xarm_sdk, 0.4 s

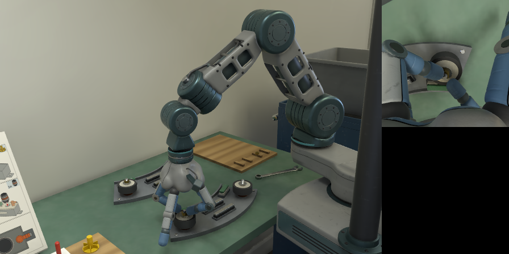R 293 362 40, 0 0 -100, 82 58 0, 13, tips 0 -17 128, 116 0 145, 0 16 128, -116 0 145. Camera -448 787 582, 80 -49 -34, -53 -85 -4
arm.set_servo_cartesian([292.9, 362.5, 39.6, -179.8, 0.0, 125.2])
arm.set_gripper_position(71)
arm.move_thumb(0.0, -16.5, 127.9)
arm.move_index(116.3, 0.0, 144.9)
arm.move_middle(0.0, 15.9, 127.8)
arm.move_ring(-116.5, 0.0, 144.5)

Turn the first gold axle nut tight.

arm.set_servo_cartesian([292.9, 362.5, 39.5, -179.8, -0.1, 178.0])
arm.set_gripper_position(70)
arm.move_thumb(0.0, -15.5, 127.9)
arm.move_index(123.1, 0.0, 138.5)
arm.move_middle(0.0, 16.0, 127.8)
arm.move_ring(-123.5, 0.0, 138.5)
